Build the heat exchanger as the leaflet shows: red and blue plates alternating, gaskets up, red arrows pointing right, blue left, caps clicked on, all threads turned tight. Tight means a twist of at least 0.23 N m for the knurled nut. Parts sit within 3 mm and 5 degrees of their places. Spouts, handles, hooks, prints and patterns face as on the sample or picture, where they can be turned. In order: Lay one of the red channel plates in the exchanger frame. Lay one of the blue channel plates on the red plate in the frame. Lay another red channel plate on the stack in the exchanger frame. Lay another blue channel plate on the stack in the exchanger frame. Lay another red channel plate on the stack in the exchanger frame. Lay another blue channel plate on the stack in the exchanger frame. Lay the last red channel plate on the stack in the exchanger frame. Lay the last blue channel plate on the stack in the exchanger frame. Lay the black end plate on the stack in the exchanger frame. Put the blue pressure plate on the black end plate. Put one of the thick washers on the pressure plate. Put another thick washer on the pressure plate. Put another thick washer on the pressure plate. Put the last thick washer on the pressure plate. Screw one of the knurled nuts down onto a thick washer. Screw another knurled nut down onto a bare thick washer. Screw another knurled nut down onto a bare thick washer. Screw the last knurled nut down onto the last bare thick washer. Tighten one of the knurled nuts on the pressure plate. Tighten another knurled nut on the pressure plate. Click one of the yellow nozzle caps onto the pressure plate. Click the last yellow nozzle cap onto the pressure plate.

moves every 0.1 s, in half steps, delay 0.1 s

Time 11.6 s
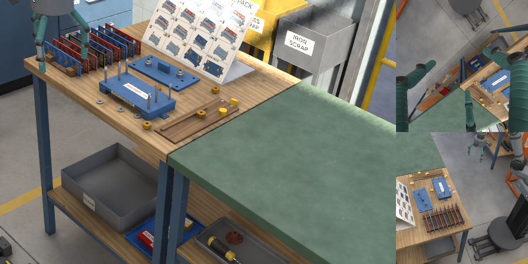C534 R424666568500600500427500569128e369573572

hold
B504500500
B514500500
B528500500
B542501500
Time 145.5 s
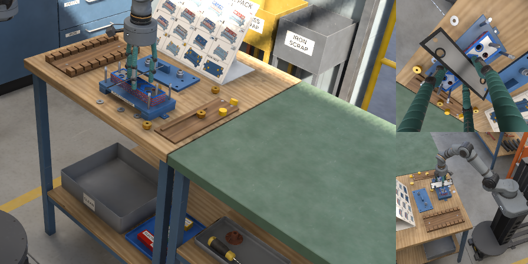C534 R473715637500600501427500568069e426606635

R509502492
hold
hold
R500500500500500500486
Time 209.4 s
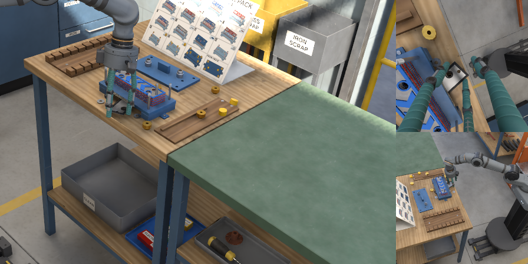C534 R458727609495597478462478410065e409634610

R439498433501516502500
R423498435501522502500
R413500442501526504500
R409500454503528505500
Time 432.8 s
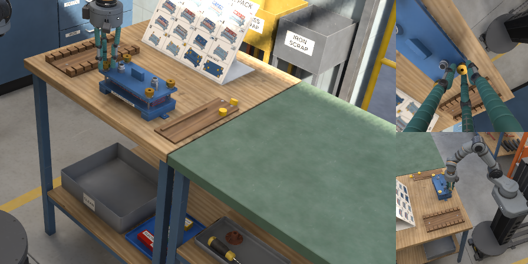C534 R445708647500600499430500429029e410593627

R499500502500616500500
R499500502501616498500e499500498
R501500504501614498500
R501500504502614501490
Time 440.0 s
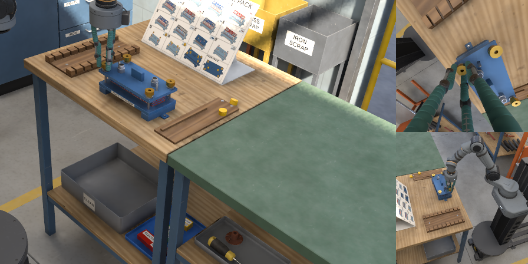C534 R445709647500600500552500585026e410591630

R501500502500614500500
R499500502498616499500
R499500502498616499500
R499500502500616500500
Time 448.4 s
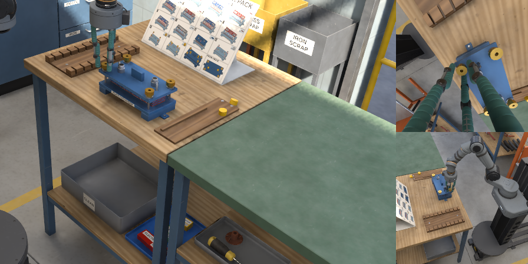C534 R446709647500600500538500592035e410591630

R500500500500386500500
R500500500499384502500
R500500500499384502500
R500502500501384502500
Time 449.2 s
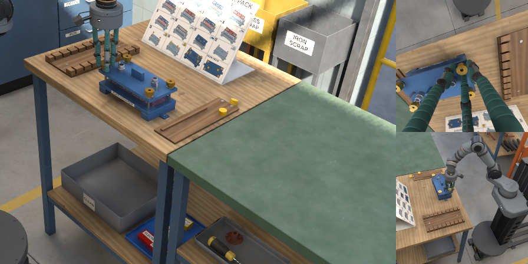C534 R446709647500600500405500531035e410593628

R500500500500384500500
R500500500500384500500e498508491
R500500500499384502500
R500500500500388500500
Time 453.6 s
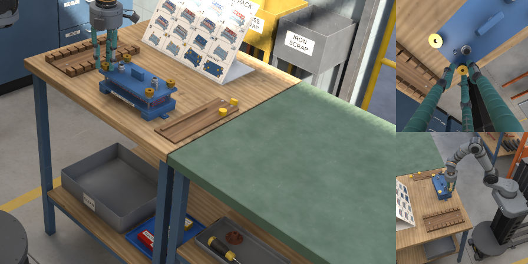C534 R446709647500600499583500445035e410590635

R500500500502388501500
R500500500501388502500
R500500500499386502500e501506484
R500500500500386500500
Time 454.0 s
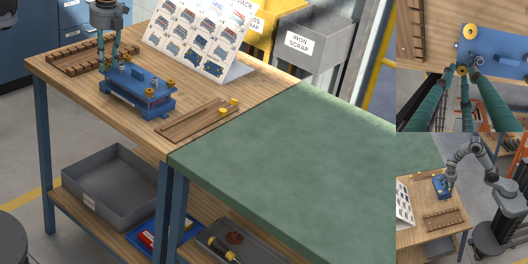C534 R446709647500600500599500517035e411591633

R499500498502388501500
R500500500502388501500
R501500502500388500500
R500500500500386500500
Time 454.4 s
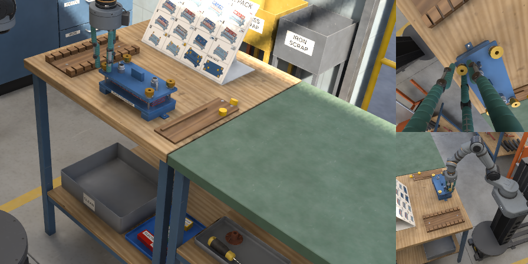C534 R445709647500600500542500591035e410592630

R500500500500386500500
R500500500499388502500
R500500500499386502500
R500500500500386500500
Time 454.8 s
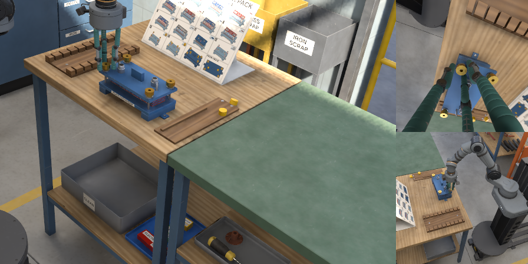C534 R446709647500600500468500595035e410592629

R500500500502386501500
R500500500499388502500
R500500500500388500500
R500500500500386500500
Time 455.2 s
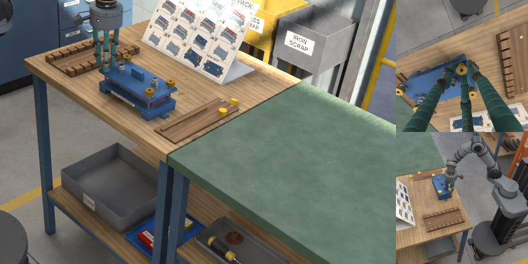C534 R446709647500600500404500527035e410593628

R500500500500386500500
R500500500499390502500
R500500500499410502500
R500500500500440500485
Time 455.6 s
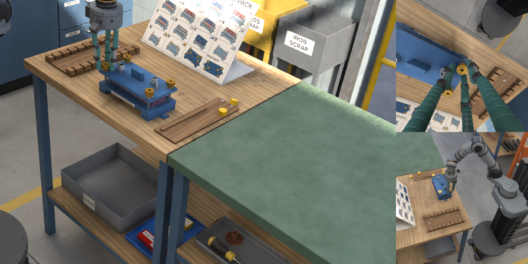C534 R446709647500600500411500454035e410594627

R500500500500492500500
R500500500500540500500
R502500501501580498500
R502500501501606498500e499500498
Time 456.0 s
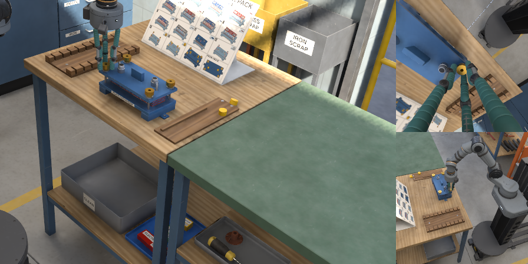C534 R445709647499600500427499432028e410594627

R500500500500616500500
R500500500500618500490
R500500500500618500500
R499500502500618500500
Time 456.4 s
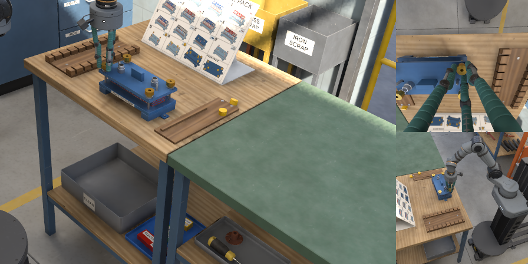C534 R446709647500600500401500514026e410593627

R499500502500618500500
R499500502500618500500
R499500502501616498500
R499500502501616498500
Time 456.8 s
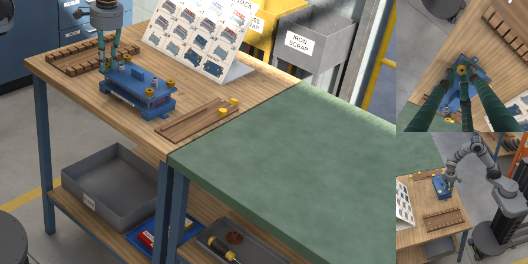C534 R446709646500600500448500585026e411593629

R499500502500618500500
R499500504500618500500e499498504
R499500504500618500500
R499500504500618500500
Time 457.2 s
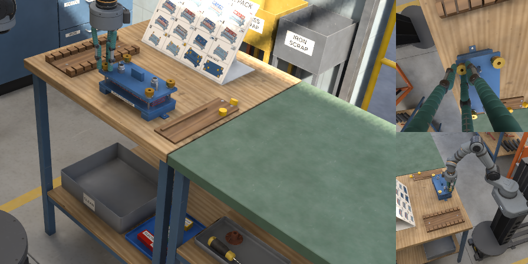C534 R446709646500600500522500597026e411592630

R499500504500618500500
R501500504500618500500
R501498504498618499500
R501500504498620499500
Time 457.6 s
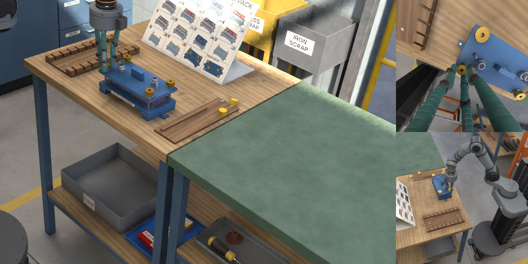C534 R445709646500600500594500535027e411591632

R503500503501630498500
R500500500502626501500
R497500503502604501500e499498502
R503498503499578498500
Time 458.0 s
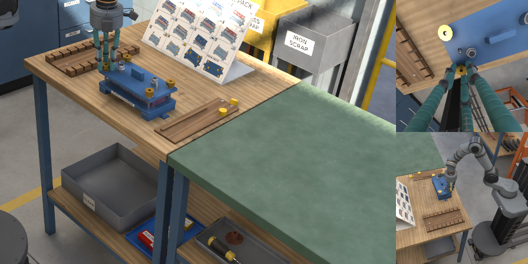C534 R445709646499600500589501454027e411591634

R502498501500548500500
hold
hold
hold
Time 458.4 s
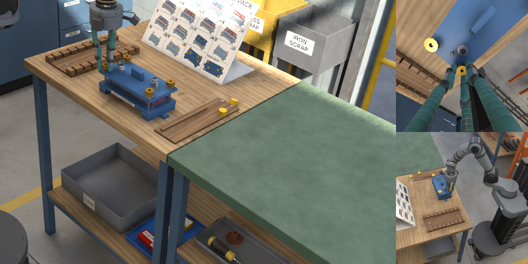C534 R446709646500600499568499427026e410591635

R499498502500504500510
R499498502500502500509
R499500502
hold
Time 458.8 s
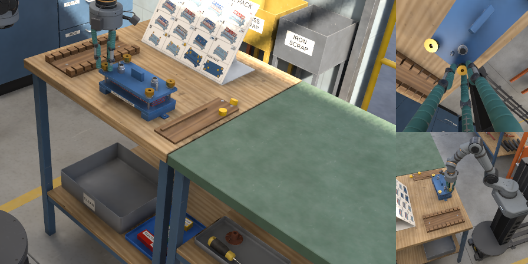C534 R446709647500600499567499426034e410590635

hold
hold
R500488500
R500476500500496500500
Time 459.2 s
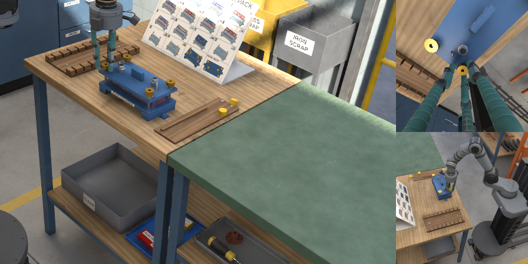C534 R446709647500600500567499426035e410590635

R502466501500480500500
R501460502500464500500
R505466506500446500500
R507476506499428502504
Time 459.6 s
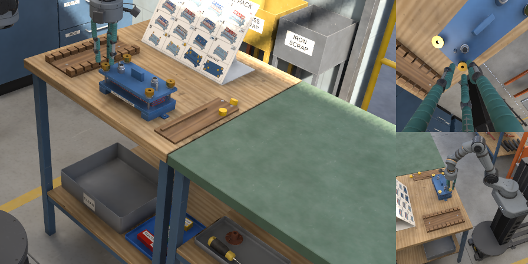C534 R446703647500600500574499433035e406588633

R508488507499420502500
R510496509500416500500
R510498509500412500500
R509498511500412500500
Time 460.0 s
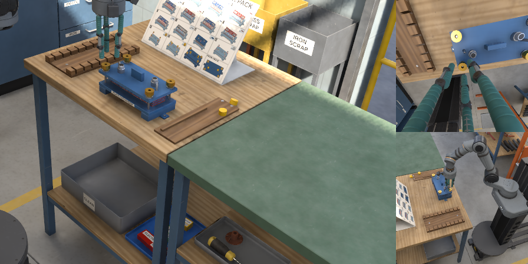C534 R447699649501600500599499489039e405588632

R510498509502414501500
R510500509501414502500
R510498509500414500500
R510498509500414500500
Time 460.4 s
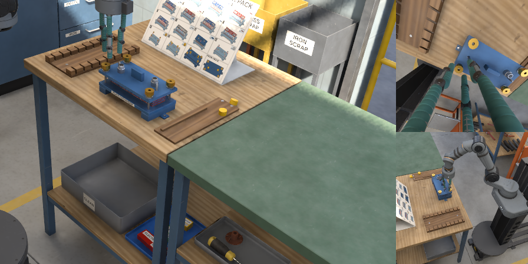C534 R449698651500600500585500553039e407589632

R507498511500414500500
R508498509500414500500
R510498509500414500500
R510498509500414500500e510510495
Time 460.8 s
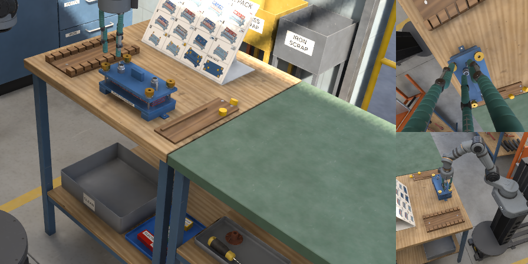C534 R451698653500600500535500594039e408590632

R509500511499412502500
R510498509502414501500
R510498509502414501500
R510498509500414500500
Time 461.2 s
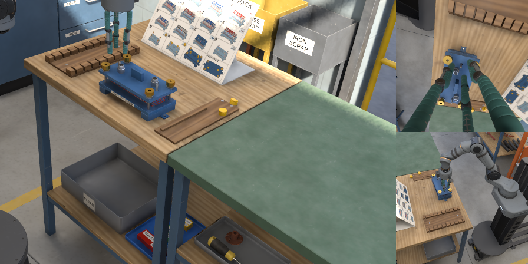C534 R453698655500600500478500597039e410592632

R508498509500414500500
R509498511500412500500
R510498509500412500500
R510498509500414500500
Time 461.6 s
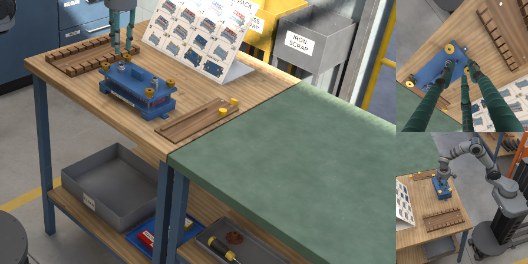C534 R455697657500600500423500564039e412594633

R510498509500414500500
R507500511499414502500
R507500511500414500500
R510498509500414500500
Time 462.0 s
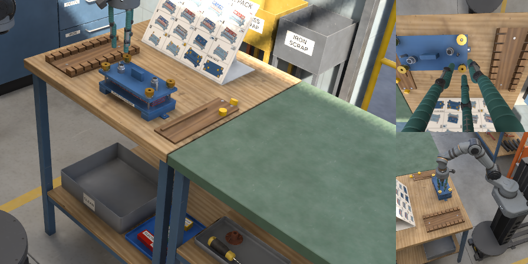C534 R457697660499600500400499494039e413595634

R510498509500414500500
R510500509500414500500
R510504509500414500500
R508510509500414500500
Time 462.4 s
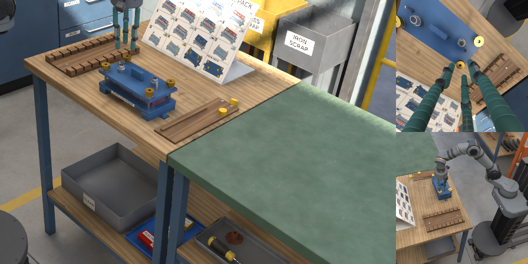C534 R459696662500600500424500435039e415597635

R505528506500420500500
R505542506500430500500e514526502
R501548502500448500500
R500544500500466500500
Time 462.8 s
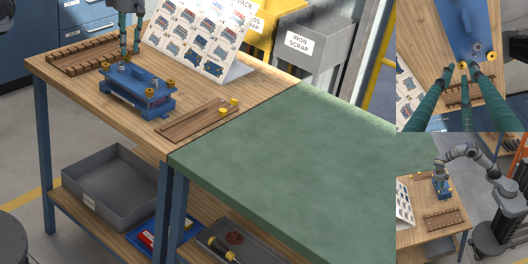C534 R461702663500600500475499403039e417601636

R500528500500484500500
R500514500
R500506500502500499500
hold
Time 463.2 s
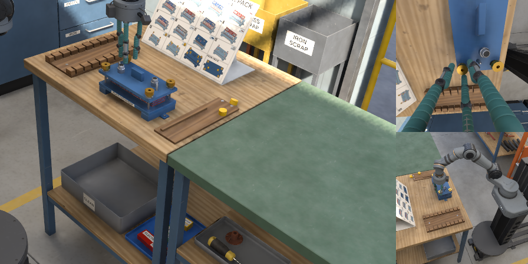C534 R461709663499600499491499400039e419604637

R501498498500500500500
hold
R500500500
R500500500500504500481
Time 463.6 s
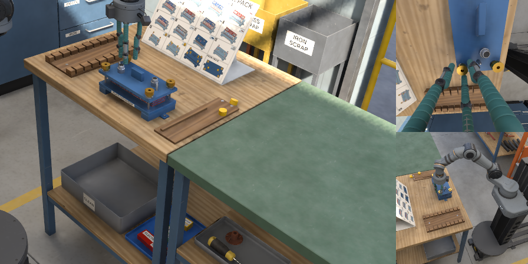C534 R461709663500600500491500400039e419604637

R500500500500524500500
R500500500500550500500
R500500500500578500500
R500500500500602500500
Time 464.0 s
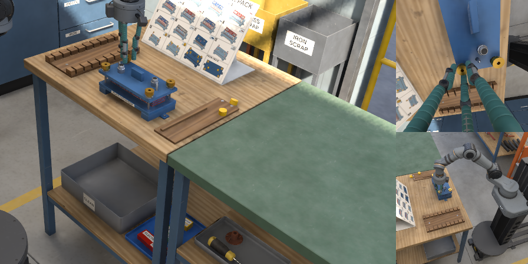C534 R461709663500600500472500404028e419604637

R500500500500612500500
R500500500500614500500
R500500500500612500490
R500500500500612500500
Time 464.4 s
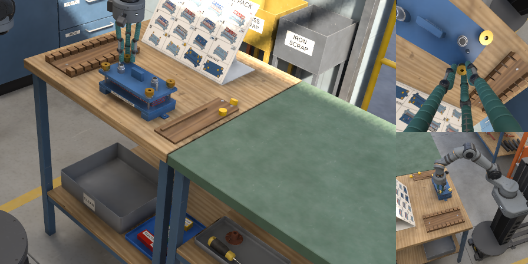C534 R461709663500600500416500445026e419603638

R500500500500614500500
R500500500500614500500
R500500500500614500500
R499500502498614499500e498500501
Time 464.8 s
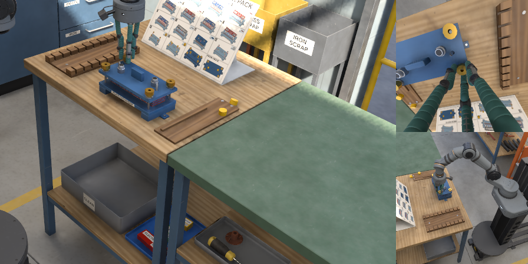C534 R461709663500600500407499538026e420602639

R499500502498614499500
R499500502500614500500
R499500502501614498500
R499500502501612498500
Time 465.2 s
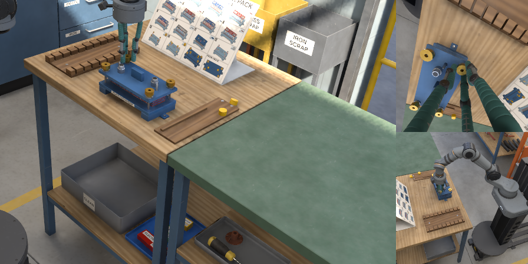C534 R461709663500600500469500595026e420602639

R499500502500614500500
R499500502501614498500
R499500502501614498500
R499500502500612500500
